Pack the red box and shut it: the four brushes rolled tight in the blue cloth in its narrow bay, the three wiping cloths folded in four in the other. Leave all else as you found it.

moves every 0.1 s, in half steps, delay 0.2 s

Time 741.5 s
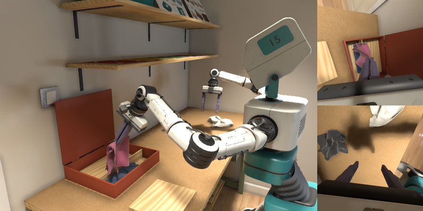C515 R587611628488597479586500450089e664566618 L455599475451583528429444542005e529574401

hold
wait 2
L496506502
L491512506e499496502
L484518511502500501500e498494503
L480522513
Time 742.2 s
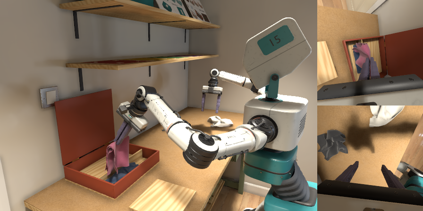C515 R587611628488597479586500450089e664566618 L454600475451583528429444542005e529574401

L477524514502502501500
L477526514
L477526514
L477524514502500501500
L476520516
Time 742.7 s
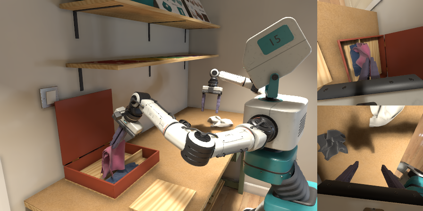C515 R587611628488597479586500450089e664565618 L449606479451582529429443542005e527573404

L473516516
L470516517
L470514517
L471514515
L470514517
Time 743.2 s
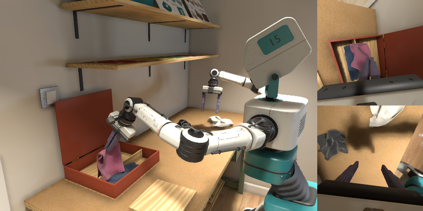C515 R587611628488597479586500450089e664565618 L441611483451582529429443541005e524573409

L470516517
L470516517
L473518516
L476520516e491496522
L475522513
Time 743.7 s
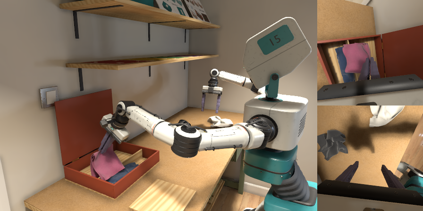C515 R587611628488597479586500450089e664565618 L433616488451582529429443541005e520573416

L475520513
L475524513
L474524514
L476522516
L477522514
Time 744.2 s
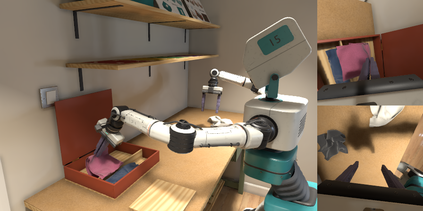C515 R587611628488597479586500450089e664566618 L427622491451582529429443541005e517573423

L475524513
L477524514
L480526513
L482530510
L482532510
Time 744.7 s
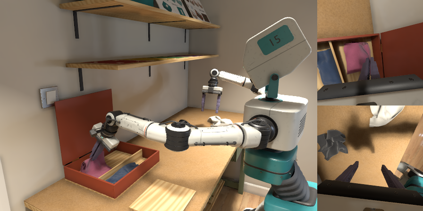C515 R587611628488597479586500450089e664566618 L420629495451582529429443541005e515576431

L483530508
L484530511
L482530510
L483532508
L486532508
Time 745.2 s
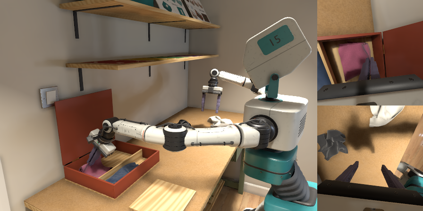C515 R587611628488597479586500450089e664566618 L416637498451582530429443541005e513580438

L489526507
L491518504
L496508502
hold
hold
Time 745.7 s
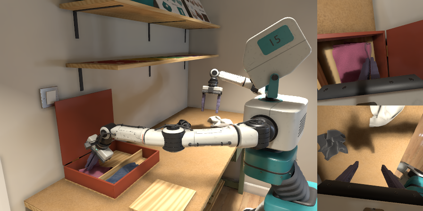C515 R587611628488597479586500450089e664566618 L412644500451582529429443541005e513584446

L500500500
hold
L500502500498498499500
L500502500497498498500
L500504500494498498500
L501504498493496500500
L501504498493496500500
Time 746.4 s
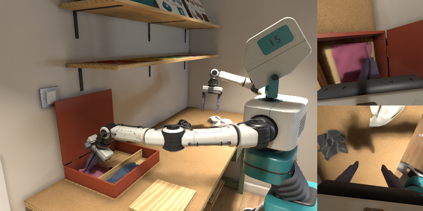C515 R587611628488597479586500450089e664566618 L412644500451582528429443541005e512584447

L503506499494496498500
L503508499494498498500
L502506497494498498500
hold
L501506498
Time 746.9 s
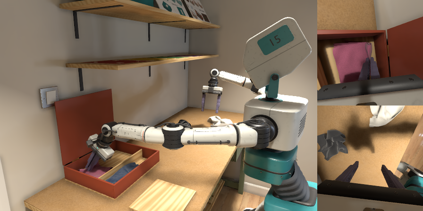C515 R587611628488597479586500450089e664566618 L413645500450584522427446542005e512583450

hold
hold
L500500500500500500500
hold
hold
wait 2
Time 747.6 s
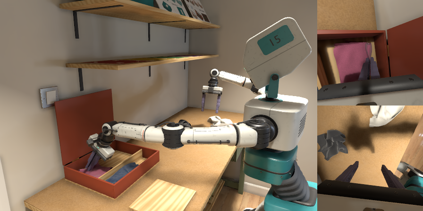C515 R587611628488597479586500450089e664566618 L413644500450584520427447542005e512583451

L500502500500500500511
hold
hold
hold
hold
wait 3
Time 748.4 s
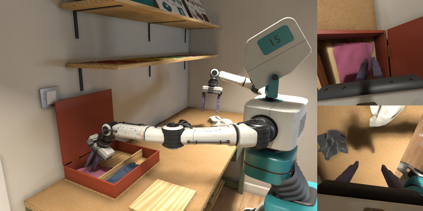C515 R587611628488597479586500450089e664566618 L413645500450584521427447542015e512583450

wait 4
L493502503
L488500504500502500500
L486492508503502502500
L485484509505502503500
L489476507505502503500
L496472502505502503500
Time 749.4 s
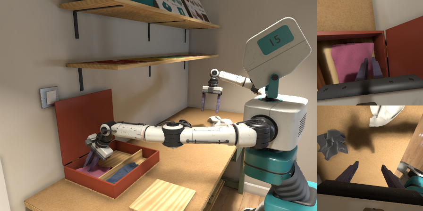C515 R587611628488597479586500450089e664566618 L411644501450584522427446542016e513583455

L502470497506502502500
L505472496506504499503
L507472497504504500500
L509472496504502500507
L515476495
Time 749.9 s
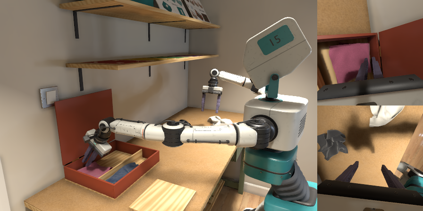C515 R587610628488597479586500450089e664566618 L410637501450582527429443541016e512581452

L518480497501502498505
L520480498
L521480497500500500505
L521480497
L520478498500500500505
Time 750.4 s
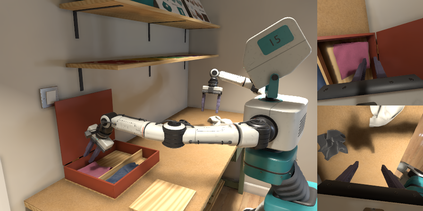C515 R587611628488597479586500450089e664566618 L414630500450581530430442541028e513578443

L520480498
L521480497500500500505
L521480497
L520480498501500498505e504486483
L520480498e506482483
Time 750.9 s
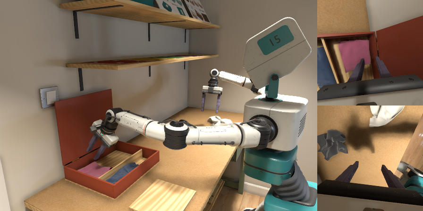C515 R587611628488597479586500450089e664566618 L420625500449581529430442541043e514576435

L521480497e504488483
L517484499
L512488500
hold
L501498498500500500503
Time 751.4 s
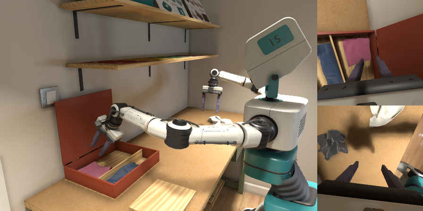C515 R587610628487597479586500450089e664565618 L425619499450581530430442541048e515573430

L500500500
hold
hold
L500500500498500499503
hold
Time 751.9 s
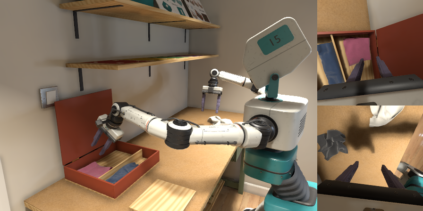C515 R587611628488597479586500450089e664565618 L426619499450581530430442541050e515573429

hold
L500500500
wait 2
R494504501501506498497 L515496507500502500500
R488508504501514498496 L534492514498504499503
R479514508501524498500 L553486522496506495500
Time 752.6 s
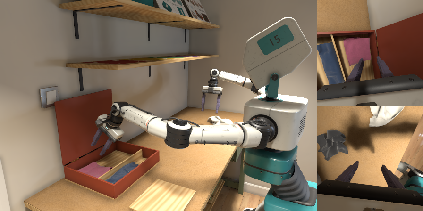C515 R587611628488597479586500449089e664565618 L426619499450582529429442541051e515573430

R475518510501530498500 L567484526494508491504
R472520511501532498496 L573484527494508491500
R472520511501532498500 L574484528495508492500
R472520511501532498496 L573482530494510491500
R474520512502532497500 L573482530495510490503e501482506
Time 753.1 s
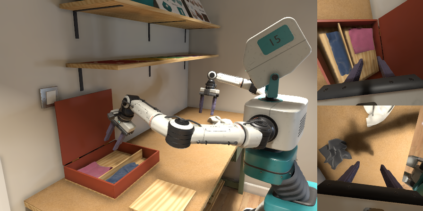C515 R581615630485597483571499429081e661566618 L442615505456585529430448548055e516571427

R474518512502532497496 L575482531495508490500e502478508
R472518511501532498500 L574482528494508491500
R472520511501532498496e483498496 L573482530494508491500
R472520511502532497500 L574484533494510491500
R472518511504532498496 L573494534492514490500
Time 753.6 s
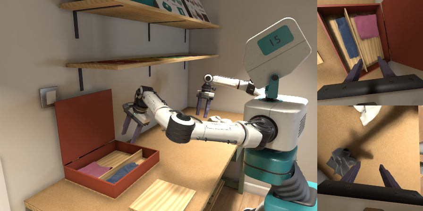C515 R573620633484598489546498411069e655567617 L463610513465590527430456556058e517567428

R474518512503532499500 L571504538489516491503
R475518510501532498496 L570508542489518491500
R475520510501532498500 L569506544488518490500
R472520511502532497496 L569506541488518490500
R474520512502532497500 L569506541489518491500e498484551
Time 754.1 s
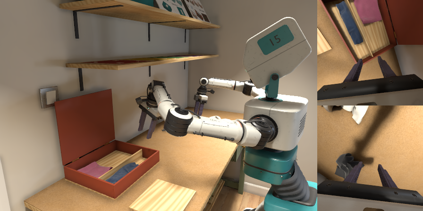C515 R566626636484599496517499401061e649568616 L482609523476594523436467569061e516564435

R475518510501532498496 L569508541489518491500e501484550
R475518510503532499500 L570506542486518491500
R474520512504532498496e468498487 L571506541486518491500
R474520512502532497500 L570506539489518491500
R472516511501532498496 L567506540489518491500
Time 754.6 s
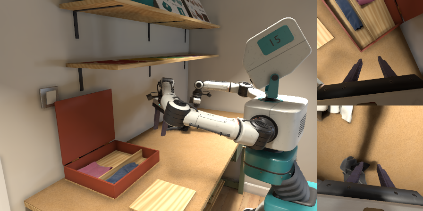C515 R559631639486599502486500401049e640569614 L502611535487598514446481582061e515560450

R475520510501532498500 L569506541489518491500
R475520510501532498496 L569506541488518490500
R476518508502532497500 L565506539489518491500e519490564
R479514508504526498496 L553504532490514494500e519490552
R485510505503518499500 L538502522493510496500
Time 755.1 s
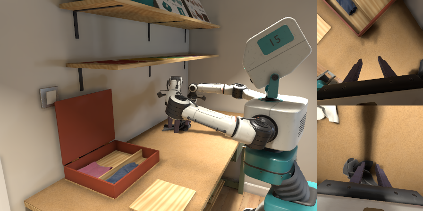C515 R552636642490599506457501410041e629571609 L520612546497600504460495592061e518559467

R493506503500510500497 L521502511498506496500
hold
L500500500
hold
R501500503
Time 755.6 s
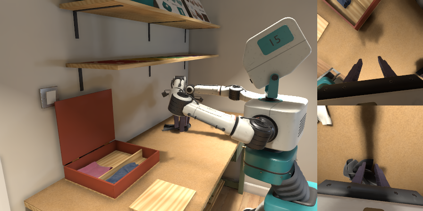C515 R549638643492599508446503416034e623572605 L527613550500600500466500594061e521558476

R499506502500498500500
R500514500
R501522498499498497500
R501528498499498497500
R499532497498496496500
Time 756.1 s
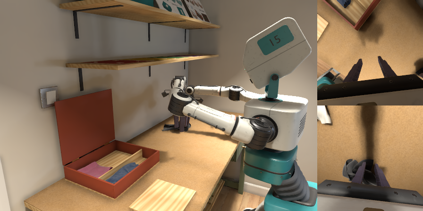C515 R549641643492599508447503415034e622574605 L527613550500600500466500594061e521558475

R499532497498496496500
R498524499499498497500
R500518500501498498500
hold
hold
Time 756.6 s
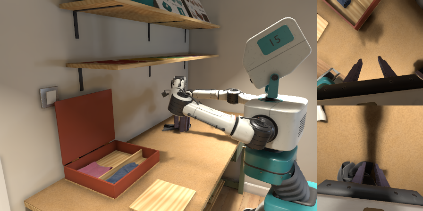C515 R549648642495600507449503414034e619578603 L527613550500600500466500594061e521558475

R500500500
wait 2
R500502500
R500504500
hold
R498502499
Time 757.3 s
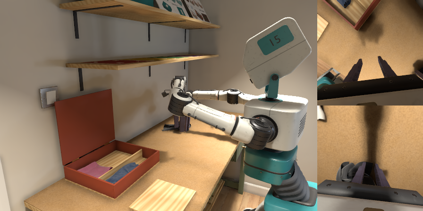C515 R549649642495600507450504414034e619578603 L527613550500600500466500594061e521558475

R498504499
R500504500
R502504501
R500504500
R500504500
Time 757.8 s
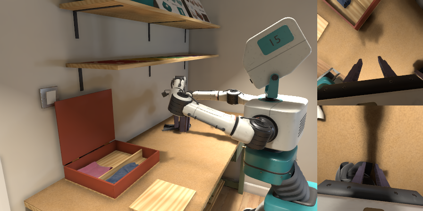C515 R549650642495600507450504414034e619579603 L527613550500600500466500594061e521558475

hold
hold
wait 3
R499504502498500499496
R501504503
R502504504500500500496
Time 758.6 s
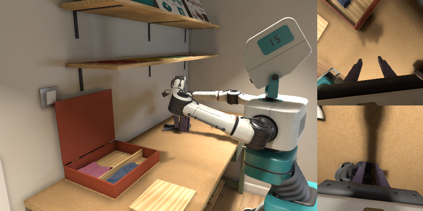C515 R549650642495600507450504414034e618579602 L527613550500600500466500594061e521558475

R502504504502500501496
R503504507503500499500
R503506507501500498496
R505506508501500498500
R505506508501500498496
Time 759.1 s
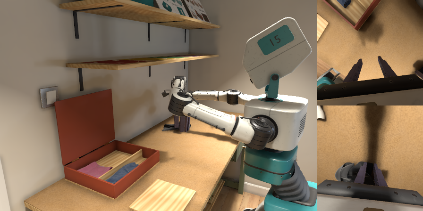C515 R549650643496600508450504414026e619579603 L528613550500600501466500594061e521558475

R505506510503500499500
R505506508503500499496
R505506510
R506506509501500498496
R506508509
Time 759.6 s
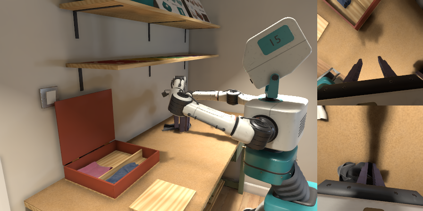C515 R550650644496600509450506414017e618579603 L527613549500600501466500594061e521558475

R505508508501502498496
hold
R502508504500500500497
hold
R502508504500500500497
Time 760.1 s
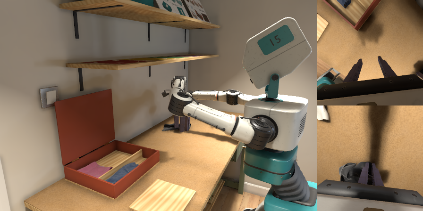C515 R551650645497600509449507414012e618579602 L527613549500600501466500594061e521558475

hold
R503510502501500498497
hold
R503510499498500499497
hold
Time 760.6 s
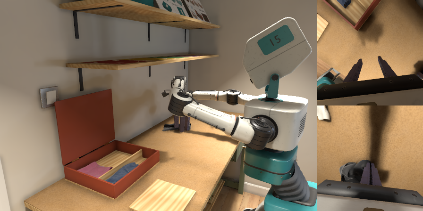C515 R551650646497599510450507414002e618579602 L528613549500600501466500594061e521558475

R502508501
hold
hold
R500502500497500501500
R503502499497500501510
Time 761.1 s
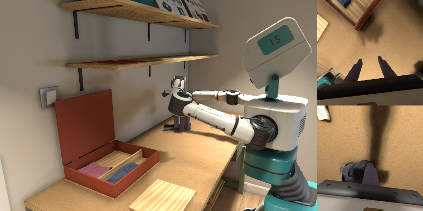C515 R551650646497600509450507414000e618579602 L527613549500600501466500594061e521558475

R503498499494500501508
R503492499493500503510
R500488500493500503500
R501486503494500501509
R501486503
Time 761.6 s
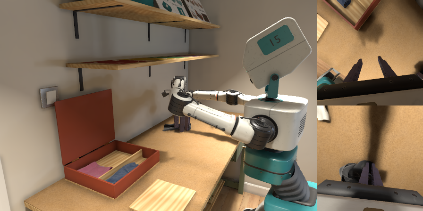C515 R551649645496600506450503414010e618579602 L527613550500600500466500594061e521558475

R502488501500500500510
R503488502500500500500
R502488504500500500504
R501490503
R501492503
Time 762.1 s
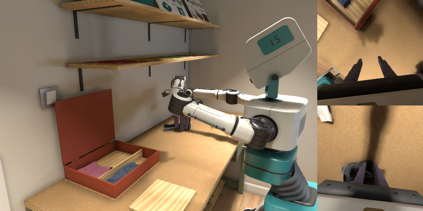C515 R552646646495600503450500414029e617578601 L527613550500600500466500594061e521558475

hold
hold
hold
R501510498498500499500
R504518498
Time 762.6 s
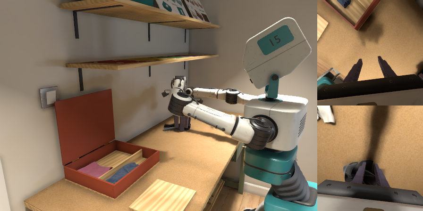C515 R552644647495600503450500414033e616578601 L527613550500600500466500594061e521558475

R502522497498500499500
R503520499498500499500
R501514498
hold
hold
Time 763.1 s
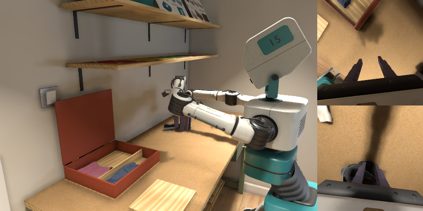C515 R553648646496600502450499414033e615580600 L527613550500600500466500594061e521558475

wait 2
R500502500
R500504500
R500504500
R500504500
hold
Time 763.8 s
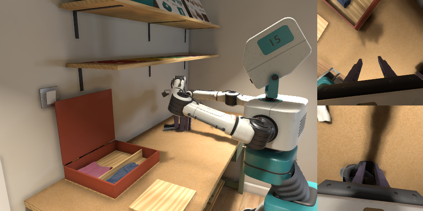C515 R552649646496600502450499414033e616580600 L527613550500600500466500594061e521558475

R500504500
R500504500
R500504500
hold
hold
R500504500500500500496
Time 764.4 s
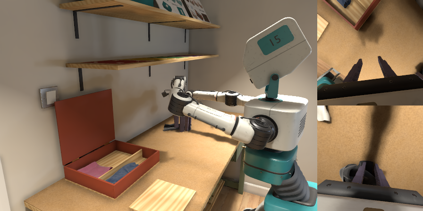C515 R552650646496600502450499414033e615581600 L527613550500600501466500594061e521558475

R501506503
R501506506
R502506504498500499496
R504506505
R504506505500500500496
R503506507
R505508508500500500496
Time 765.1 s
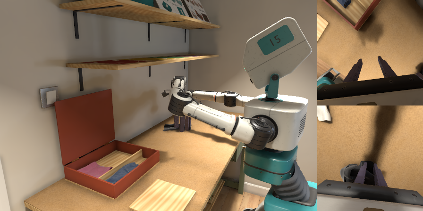C515 R553650647496600501450499414025e613581597 L527613549500600501466500594061e521558475

R504508505
R504508505500500500496
R506508506
R506508506500500500496
R506508506
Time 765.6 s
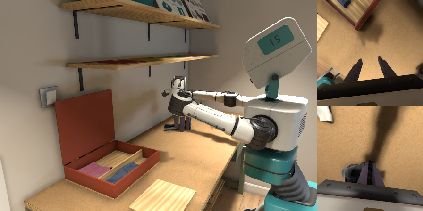C515 R553650648496600502450499414014e613581598 L527613549500600501466500594061e521558475

R503508502498500499497
R503508502
R502510501500500500497
hold
R503508499
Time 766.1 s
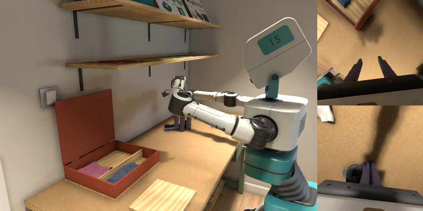C515 R554650649495600501450499414006e613582597 L527613549500600501466500594061e521558475

hold
R502508501498500499500
R500508500498500499505
hold
hold
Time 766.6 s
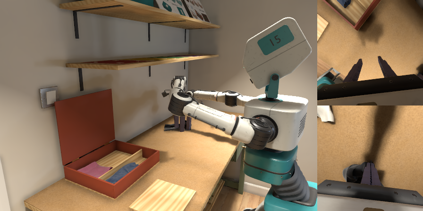C515 R554650649495600501450499414002e614581599 L528613550500600501466500594061e521558475

hold
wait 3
R499500494502500501500
R501492484
R504482472502498504500
R502474459501498506500
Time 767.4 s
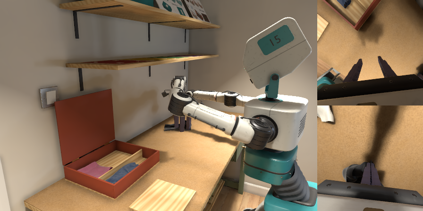C515 R554650648495600502450500414002e616581600 L527613549500600501466500594061e521558475

R502482449501496503500
R502494444500494500500
R500498443498492499500
R499498442498492499500
R498498444498492499500e505490503
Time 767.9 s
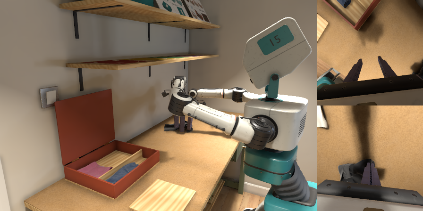C515 R554646637493600505452501412002e630577610 L527613550501600500466500594061e521558475

R498500444498492499500e506488502
R498498444498492499500
R499498445498492499500
R499498445498492499500
R500500443498492499500
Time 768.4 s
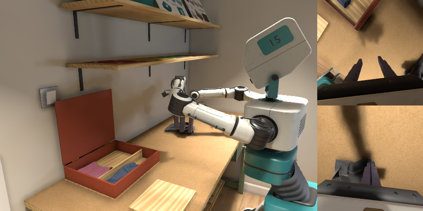C515 R554645622493600504459501409002e633575611 L527613550500600500466500594061e521558475

R499498442498492499500
R498498444498492499500
R498498444498492499500
R499500445498492499500
R508500446498492499500
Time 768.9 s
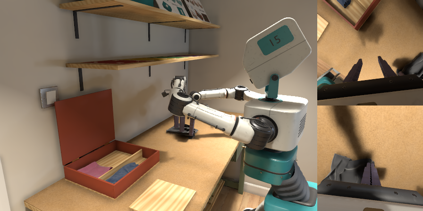C515 R553645606494600503466500406002e632574611 L527613550500600500466500594061e521558475

R517500447498490499500e506488502
R523500448498488499500e510490504
R525500449498488499500
R525500449498488499500
R524500451499488497500
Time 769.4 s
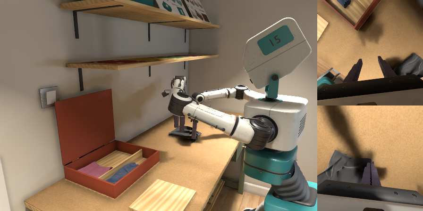C515 R556644592494600502474500403002e632573611 L527613550500600500466500594061e521558475

R524500451499488497500
R527500451499490497500
R536500461499490497500
R546502472499490497500e522492509
R552502478498492496500
